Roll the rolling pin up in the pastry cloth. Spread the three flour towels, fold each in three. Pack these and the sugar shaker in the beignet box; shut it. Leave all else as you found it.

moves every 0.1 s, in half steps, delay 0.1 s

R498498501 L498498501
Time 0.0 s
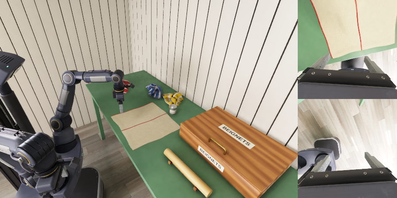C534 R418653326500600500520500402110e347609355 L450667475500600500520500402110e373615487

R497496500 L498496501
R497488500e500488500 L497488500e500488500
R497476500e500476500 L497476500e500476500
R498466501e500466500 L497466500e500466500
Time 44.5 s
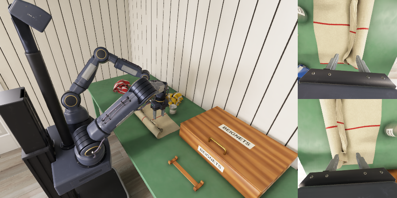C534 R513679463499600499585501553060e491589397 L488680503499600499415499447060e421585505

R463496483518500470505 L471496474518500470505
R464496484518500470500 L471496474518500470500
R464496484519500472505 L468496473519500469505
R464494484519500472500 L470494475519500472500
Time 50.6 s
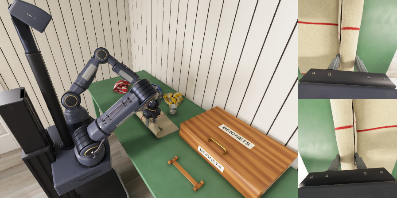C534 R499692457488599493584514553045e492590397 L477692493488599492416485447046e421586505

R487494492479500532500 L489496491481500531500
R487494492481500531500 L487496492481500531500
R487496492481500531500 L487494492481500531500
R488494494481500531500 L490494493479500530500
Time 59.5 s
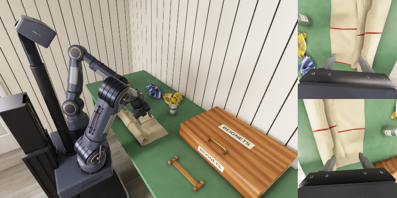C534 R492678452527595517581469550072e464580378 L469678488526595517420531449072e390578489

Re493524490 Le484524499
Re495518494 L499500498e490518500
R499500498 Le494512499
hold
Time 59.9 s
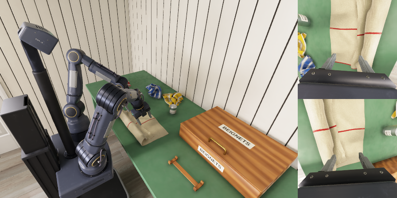C534 R492678452527595517580469550072e463584376 L469678488526595517420531449072e388582489

hold
R496500498 L495502496
R478506486 L478506486
R458508473 L460508475500502500500
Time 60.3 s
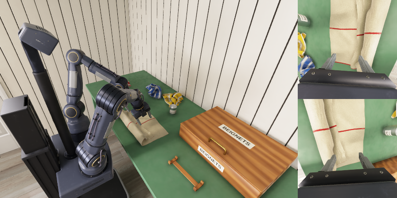C534 R491678452527595517581469550072e463584375 L469678488526595517420531449072e387582489

R448510469500500500500 L448510469
R448510469 L447510467
R449512467498500501500 L449512467
R453512470 L455512471
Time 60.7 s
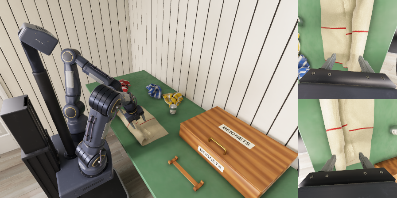C534 R481681445527595516581469550072e458583371 L458681481526595516419531450072e380581488

R474520484500500500500 L476520483
R496528498 L498528497
R508534504502500499500 L507534507502500499500
R509534506 L509534506
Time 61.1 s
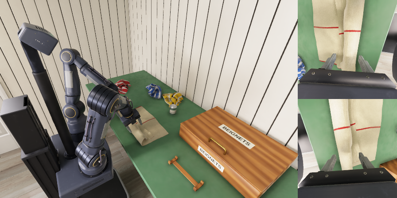C534 R477687443527595517581468550072e458582372 L454687479527595517419532450072e381581487

R508532504500500497500 L508532504500500497500
R508532504500500497497 L508532504500500497497
R506532505 L508532504500500497500
R508532504502500499500 L508530504
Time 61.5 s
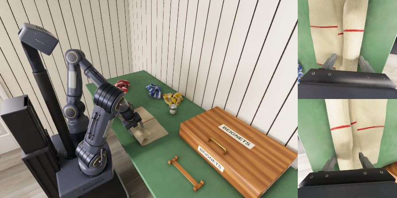C534 R479694444528594517580467550069e462584379 L457694480528594517420533450072e389582487

R504518502502500499495 L502518503502500499500
L497506500
R496498498502500499495 L496500498502500499495
L496500498
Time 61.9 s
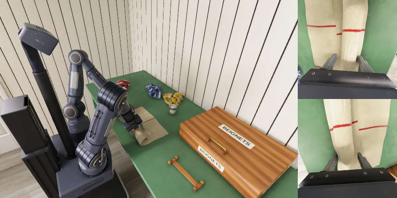C534 R480697445528594518580467550059e463584381 L457697481529594518420534450064e392582486

R499500498500500500495 L498500497500500500495
R499500498
R497500500 L499498498500500500495
R497500500500500500495
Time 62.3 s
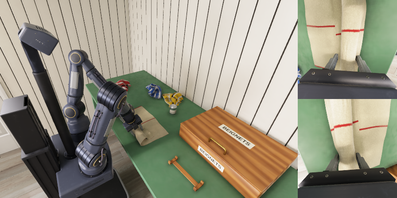C534 R479697444528594518580466550054e463584380 L457697480529594518420534450054e392582486

L497500500500500500495
R499498498500500500495
L499498498500500500495
R499500498502500499495 L499498498
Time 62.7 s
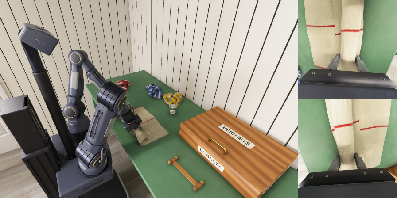C534 R479697444528594518580467550045e463584380 L457697480529594518420534450045e392582486

L500498500500500497495
R499500498499500498495
L499498498500500500495
R500500500500500500500
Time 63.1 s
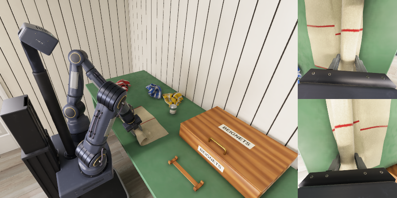C534 R479697444529594518580466550044e462584381 L457697480529594518420534450045e391582486

hold
hold
R500500500493500510500 L498498501494500512500
R500498500486500522500 L501498502486500522500
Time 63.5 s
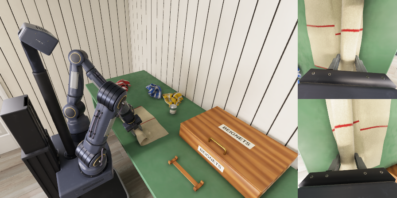C534 R479697444528594517580467550044e462584381 L457697480528594518420533450045e392582486

R503498500483500527500 L502498503483500527500
R502498499483500527500 L500498500483500527500
R500496500483500527500 L498496501483500527500
R500496500483500527500 L500496500483500527500
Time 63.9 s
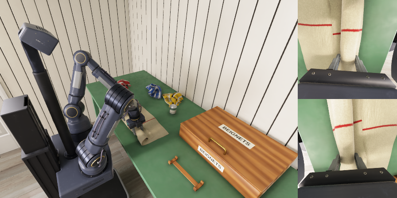C534 R480697445508600505585490553044e469588381 L457697481508600505416510447045e396585492

R500496500483500527500 L500496500483500527500
R500496500483500527500 L500494500483500527500
R501496502483500527500 L501496502483500527500
R501498502483500527500 L501498502483500527500
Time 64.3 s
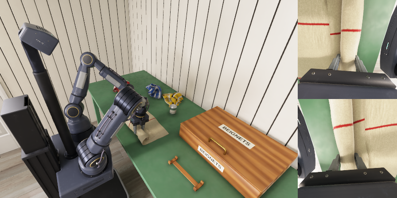C534 R480696445485598490584518552044e479594387 L458696481485598490416482448045e405591498

R504500502483500527500 L504500502484500526500
R504498502483500527500 L504498502483500527500
R503498500483500527500 L504498502483500527500
R501500502483500527500 L501498502483500527500
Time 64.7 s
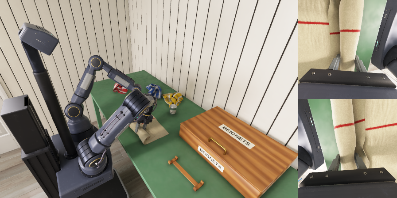C534 R481696446465591478577542548044e486602393 L459696482465591478423459452045e415599502

R501500502483500527500 L503498500484500526500
R503498500486500525500 L504496502486500525500
R501498502492500516500 L501496502492500516500
L500498500496500505500
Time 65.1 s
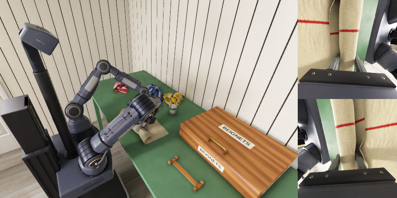C534 R482696446450581470569558543044e491609398 L460696482451581469431442457045e421605504

R497498500
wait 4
R497500500
hold
hold
R497496500
R497494500500498500522
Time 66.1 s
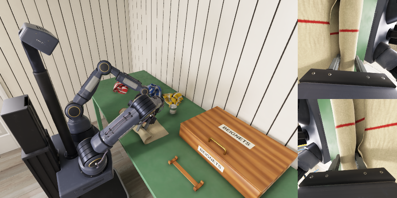C534 R482696446450581469569559543044e491610399 L459696482450581469431441457045e422606504

R494494499
R496492498502500499526
R500488500506500491500
R505486504512498482530
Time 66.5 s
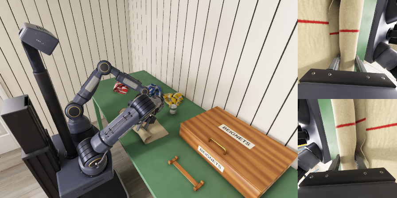C534 R482695446451581469569558543044e491609398 L459696482450581469431441458045e422606504

R507486507515498477500
R509488506517500476500
R504494502517500476500
R500500500519500472500
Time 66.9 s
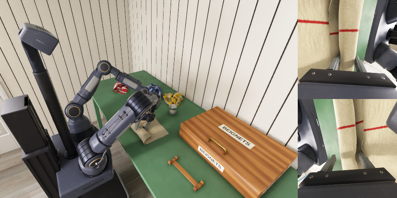C534 R483692447464591477577542548074e486602394 L460696482450581469431441457045e422606504

R496502498519500469500 L497500500
R496500498521500468500
R499500498519500469500
R499500498519502469497
